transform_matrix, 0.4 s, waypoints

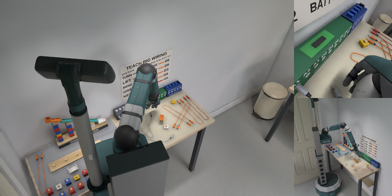R 541 -295 75, 14 42 -90, 28 -88 -37, 14, tips 17 27 106, 17 67 108, 7 43 73. Base. Camera -613 160 1449, 66 -24 -71, -34 -94 1
matrix: 0.951 0.277 0.139 0.541 0.196 -0.885 0.423 -0.295 0.240 -0.375 -0.896 0.075; gripper: 0.014; thumb: 0.017 0.027 0.106; index: 0.017 0.067 0.108; middle: 0.007 0.043 0.073
base: 0.000 0.000 0.000

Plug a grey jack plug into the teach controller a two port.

matrix: 0.853 0.420 0.308 0.508 0.382 -0.907 0.179 -0.321 0.355 -0.035 -0.934 0.052; gripper: 0.017; thumb: 0.017 0.024 0.106; index: 0.017 0.069 0.108; middle: 0.007 0.043 0.074
